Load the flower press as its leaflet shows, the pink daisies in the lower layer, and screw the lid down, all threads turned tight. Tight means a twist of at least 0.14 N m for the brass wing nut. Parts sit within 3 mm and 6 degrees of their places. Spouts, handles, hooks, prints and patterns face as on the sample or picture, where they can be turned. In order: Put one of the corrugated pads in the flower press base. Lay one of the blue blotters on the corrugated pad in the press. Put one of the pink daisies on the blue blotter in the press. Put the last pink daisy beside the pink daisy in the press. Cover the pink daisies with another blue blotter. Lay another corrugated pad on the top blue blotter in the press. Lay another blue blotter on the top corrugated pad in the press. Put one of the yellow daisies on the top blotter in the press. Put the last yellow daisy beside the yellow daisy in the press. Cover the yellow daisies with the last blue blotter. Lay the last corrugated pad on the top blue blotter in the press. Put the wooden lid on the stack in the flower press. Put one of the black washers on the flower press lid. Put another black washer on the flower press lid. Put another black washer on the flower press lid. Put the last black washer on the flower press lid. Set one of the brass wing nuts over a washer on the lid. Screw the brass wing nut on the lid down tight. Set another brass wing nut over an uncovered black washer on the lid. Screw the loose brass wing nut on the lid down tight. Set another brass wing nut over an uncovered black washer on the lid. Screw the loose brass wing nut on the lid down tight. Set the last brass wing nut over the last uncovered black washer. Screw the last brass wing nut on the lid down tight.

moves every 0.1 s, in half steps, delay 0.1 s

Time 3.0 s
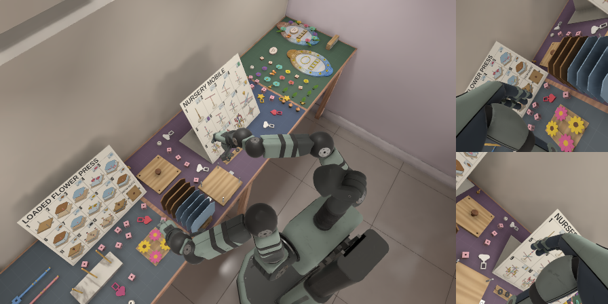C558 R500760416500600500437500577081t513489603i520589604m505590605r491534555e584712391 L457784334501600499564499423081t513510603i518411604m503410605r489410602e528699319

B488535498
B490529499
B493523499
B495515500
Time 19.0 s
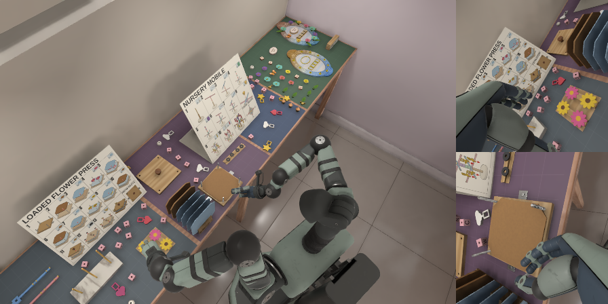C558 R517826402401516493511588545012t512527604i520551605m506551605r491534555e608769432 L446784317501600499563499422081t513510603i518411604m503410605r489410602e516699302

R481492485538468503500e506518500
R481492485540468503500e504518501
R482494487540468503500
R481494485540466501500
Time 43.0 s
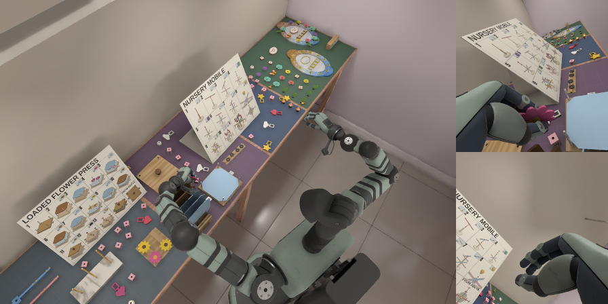C558 R593754451455570555456429555008t512529605i519550606m505549605r492534555e676777402 L473810409540590517501519402000t512470604i520459605m505456605r492465550e474737320

L595552533485474521500
L596556529484474523500
L591558526483476526500
L590562524482478530500
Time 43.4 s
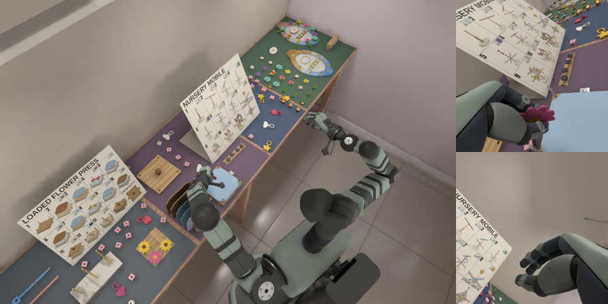C558 R593754451455570555456429555008t512529605i519550606m505549605r492534555e676777402 L493822416523597512517508402000t512470604i520459605m505456605r492465550e490729334

L586562523482478530500
L568550518484482525500e584524561
L545532510489488518500e544526537
L520514503
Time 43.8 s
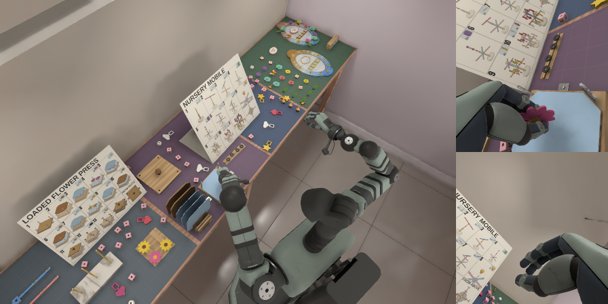C558 R593754451455570555456429555008t512529605i519550606m505549605r492534555e676777402 L509834421503600501529500404000t512470604i520459605m505456605r492465550e511730349

L506504498499498502500
hold
L499498498
hold
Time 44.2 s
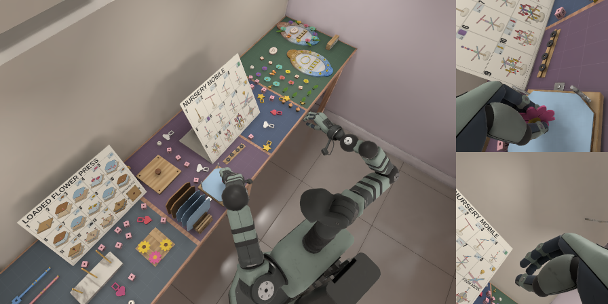C558 R592754451455570555456429555008t512529605i519550606m505549605r492534555e676776402 L510835421501600500531500405000t512470604i520459605m505456605r492465550e513732351

hold
L497500497
hold
L497498497
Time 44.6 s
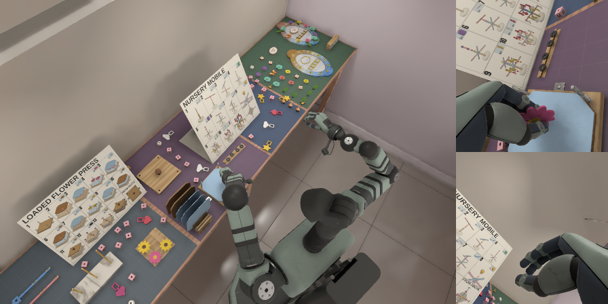C558 R593754451455570555456429555008t512529605i519550606m505549605r492534555e676777402 L510835421501600500531499405000t512470604i520459605m505456605r492465550e513732351

hold
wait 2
L501506498
L503514497e487518506
L503520497502500499500e481522506
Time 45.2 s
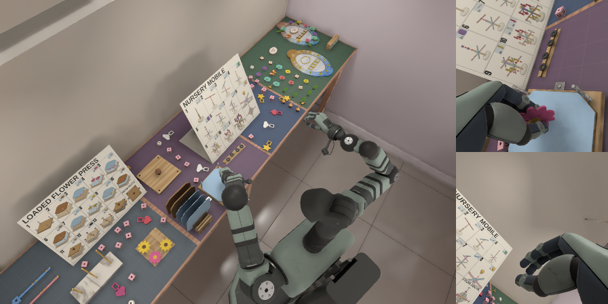C558 R593754451455570555456429555008t512529605i519550606m505549605r492534555e676777402 L509835421501600500531500405000t512470604i520459605m505456605r492465550e513732351

L501520498e483522505
L499514498e485518504
L499508498e486514502
hold
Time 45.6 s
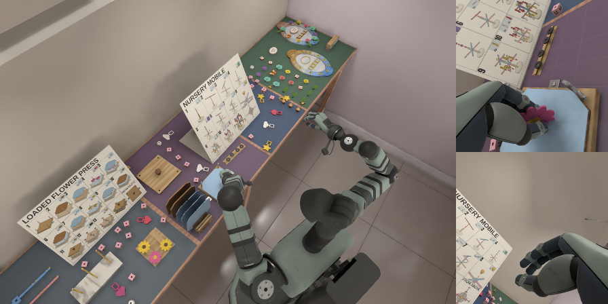C558 R593754451455570555456429555008t512529605i519550606m505549605r492534555e676777402 L510840421501600500531500405000t512470604i520459605m505456605r492465550e509736352

hold
hold
hold
L500498500t501494498i499503499m500502499r500500499
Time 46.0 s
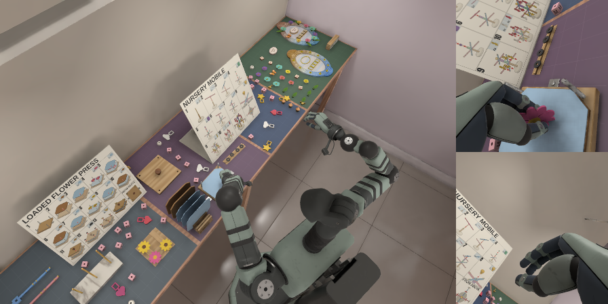C558 R593754451455570555456429555008t512529605i519550606m505549605r492534555e676777402 L510840421501600500531500405000t512470604i520459605m505456605r492465550e508737352

L499500502t500498500i500501500m500501500r500500499
L496502507t500501500i500499500m500499500r500500501
L495502512r500500501
L494500514t500501500i500497501m500499500
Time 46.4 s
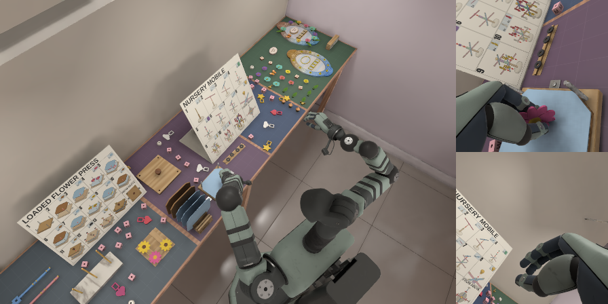C558 R593754451455570555456429555008t512529605i519550606m505549605r492534555e676777402 L509841422501600500531500405002t512472605i520459605m505455605r492465550e508738353

L496500514i501497501m500499500
L496502509t500502500i500497500m500497500
L497502505t500506500i500491500m500492500r500500501
L497500503t500509500i501486500m500489500r500501503
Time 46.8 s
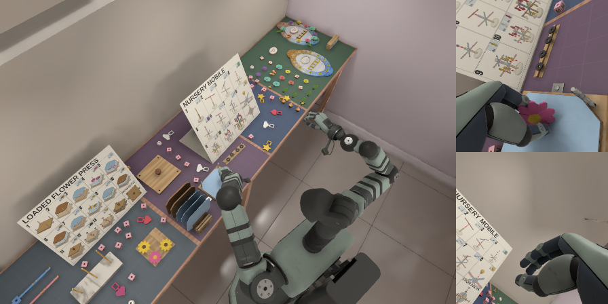C558 R593754451455570555456429555008t512529605i519550606m505549605r492534555e676777402 L508841425501600500531500405006t512473605i520457606m505453605r492465551e509740354

L498500501t501510499i500487500m500488500r500501504
L498502501t501511500i500486500m500488500
L499502502t500511500i499487500m500489500r500500502
L499502502t500512500i500487500m500489500
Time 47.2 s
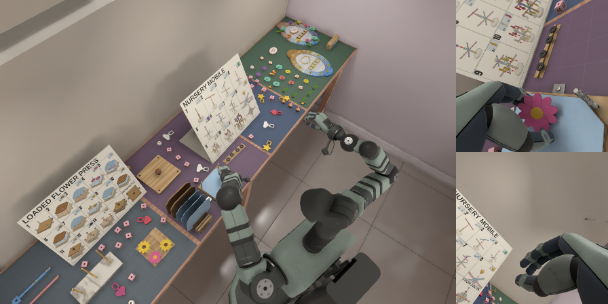C558 R593754451455570555456429555008t512529605i519550606m505549605r492534555e676777402 L508842426501600500531500405030t513484604i520442606m505440605r492466554e509741354

L498502501t500512500i500489500m500489500
L498502501t500511500i500489500m500489500
L499500502t500507500e490512501
L501500502t500502500e485514500
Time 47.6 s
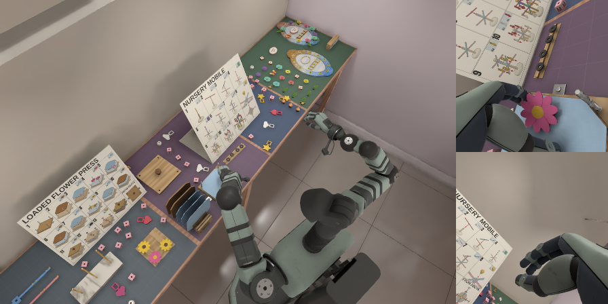C558 R593754451455570555456429555008t512529605i519550606m505549605r492534555e676777402 L508843427501600500531500405063t513500605i520424606m505424605r492466555e509742355

L498500501t500499500e487512499
L498500501
hold
hold
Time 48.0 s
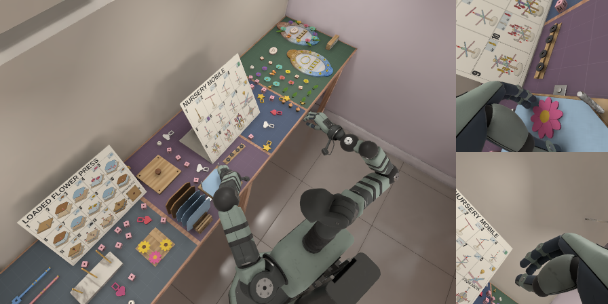C558 R593754451455570555456429555008t512529605i519550606m505549605r492534555e676777402 L507843428501600500531500405065t512500605i520422606m505422605r492466555e506744354

L501500498
hold
hold
L499498498500504500500
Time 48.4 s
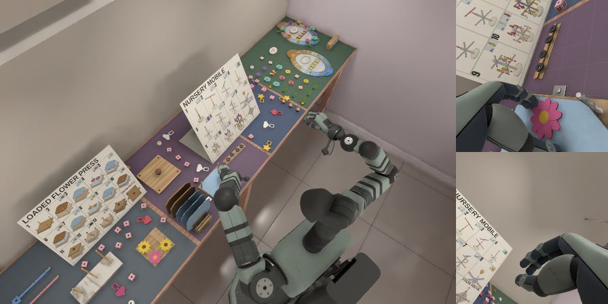C558 R593754451455570555456429555008t512529605i519550606m505549605r492534555e676777402 L508843428501600500531500405065t512500605i520422606m505422605r492466555e506744355

L501498498500508500500
L502498499500516500500
L504498501500524500500
L504498501500528500500
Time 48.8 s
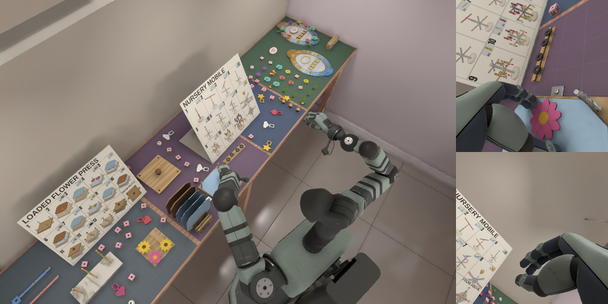C558 R593754451455570555456429555008t512529605i519550606m505549605r492534555e676777402 L508843428501600500523500403065t512500605i520422606m505422605r492466555e505744354

L504498501502528499500
L502500499502522499500
L500504500500512500500
L502504499500506500500
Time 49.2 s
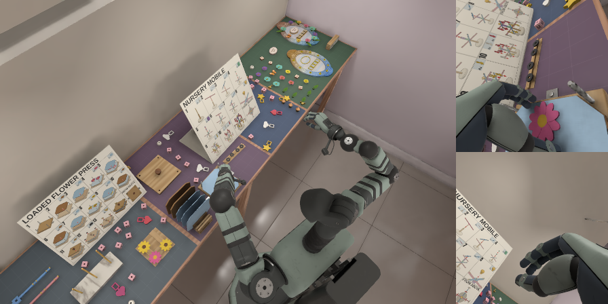C558 R593754451455570555456429555008t512529605i519550606m505549605r492534555e676777402 L509843429501600501505500400065t512500605i520422606m505422605r492466555e503744353

hold
hold
L501500496t500497500m500501500
Lt500492501i500502500m500504500r500500498
Lt500490501i500503500m500506500
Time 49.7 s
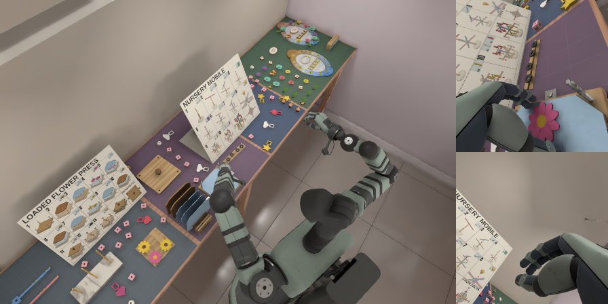C558 R593754451455570555456429555008t512529605i519550606m505549605r492534555e676777402 L509844429501600501504501400064t512499605i520422606m505422605r492466555e503745353

Lt500492500r500500497
Li500502500
Li500502500m500502500r500500498
Li500502500m500502500r500500498
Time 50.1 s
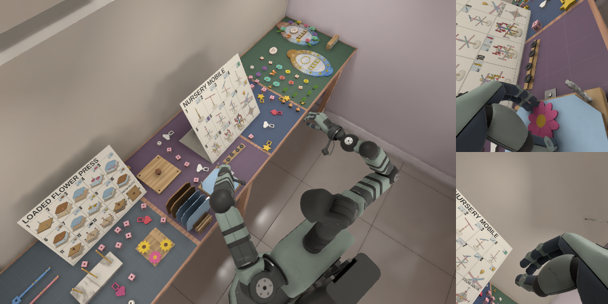C558 R593754451455570555456429555008t512529605i519550606m505549605r492534555e676777402 L509843429501600500504500400053t512493605i520425606m505428605r492466552e503745353

Li500503500m500503500r500500498
L499500498500494500500t500497500r500499498
L499500496500488500500t500496500i500503500
L497500497500480500500t501497500
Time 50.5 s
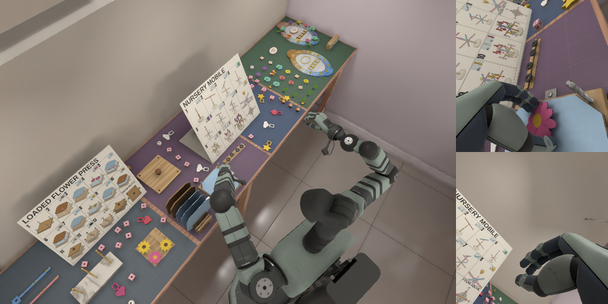C558 R593754451455570555456429555008t512529605i519550606m505549605r492534555e676777402 L509843429501600500506500400049t512491605i520428606m505430605r492465549e503745353

L496500495502474499500t501499500m500499500r500500501
L496500495502470499500r500500502
L496500495500468500500t501502500
L498502494500466500500t501503500i500499500m500498500r500501503
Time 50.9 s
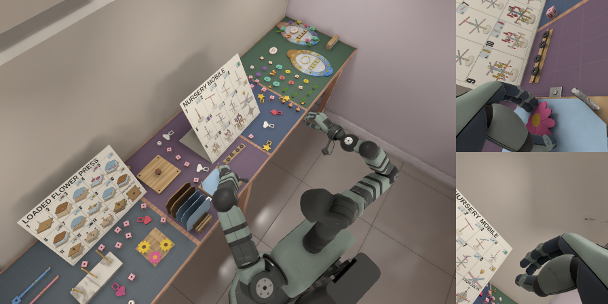C558 R593754451455570555456429555008t512529605i519550606m505549605r492534555e676777402 L508843428501600500525500403047t512489605i520430606m505430605r492465550e505744354

L498500494501466502500r500501503
L496500495501468502500m500499500e509514510
L496500495500468500500e501522510
L496500495500468500500r500500501
